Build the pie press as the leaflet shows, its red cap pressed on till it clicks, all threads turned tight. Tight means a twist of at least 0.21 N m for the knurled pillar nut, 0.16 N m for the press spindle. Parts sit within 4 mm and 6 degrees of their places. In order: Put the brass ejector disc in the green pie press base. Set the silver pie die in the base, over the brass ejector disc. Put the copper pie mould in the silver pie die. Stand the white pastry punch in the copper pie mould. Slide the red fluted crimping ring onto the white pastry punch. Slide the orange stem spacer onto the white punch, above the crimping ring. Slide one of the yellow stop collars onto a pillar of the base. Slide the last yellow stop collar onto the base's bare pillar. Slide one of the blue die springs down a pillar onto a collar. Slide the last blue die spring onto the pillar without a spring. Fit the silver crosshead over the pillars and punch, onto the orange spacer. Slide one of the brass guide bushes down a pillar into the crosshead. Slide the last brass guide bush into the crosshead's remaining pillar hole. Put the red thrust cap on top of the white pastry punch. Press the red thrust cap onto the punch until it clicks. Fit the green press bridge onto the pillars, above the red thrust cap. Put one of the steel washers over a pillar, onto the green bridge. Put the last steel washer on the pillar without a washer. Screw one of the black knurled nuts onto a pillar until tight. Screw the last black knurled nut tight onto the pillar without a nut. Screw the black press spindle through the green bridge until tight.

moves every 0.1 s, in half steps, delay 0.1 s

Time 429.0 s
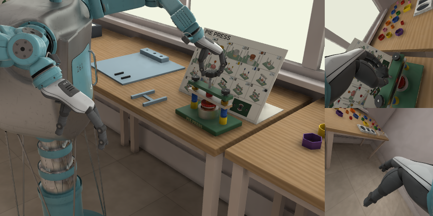C527 R456616440500600500592500461096t515488623i521606624m504606625e362563452 L548631582502600500400502503038t516481624i524428625m506428625e494573650

L498504501500598500500
L498504501500588500500
L499504503500584500500
L501502502498582501500
L501502502500584500500e514552477
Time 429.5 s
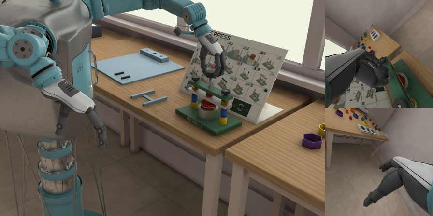C527 R456616440500600500592500460096t515488623i521606624m504606625e361563452 L548632582501600499442501582038t516481625i524428625m506428625e491581659

L501502502500592500500
L501504502500600500500
L501504502500598500500
L501504502500592500500
L501502502500574500500
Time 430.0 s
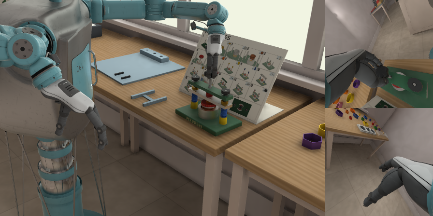C527 R456616440500600500592500460096t515488623i521606624m504606625e361563452 L548632582500600498522502598038t516481625i524428625m506428625e498589640

L501502502502540499500
hold
L501502502502502499500
hold
hold
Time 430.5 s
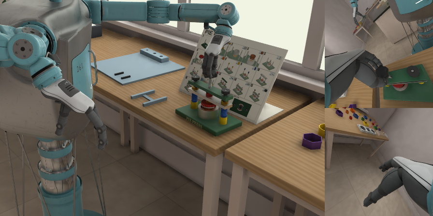C527 R456616440500600500592500460096t515488623i521606624m504606625e362563452 L548632582500600498546502589038t516481625i524428625m506428625e499588632

L501502502500496500500t500490498i500505499m500505499
L501502502500488500500t500498500i500501500m500501500
L501502502500460500500t500501500i500499500m500499500
L501502502500430500500t501502500i499498500m500499500
L501502502500410500500t501502500i499498500m500498500e470502607
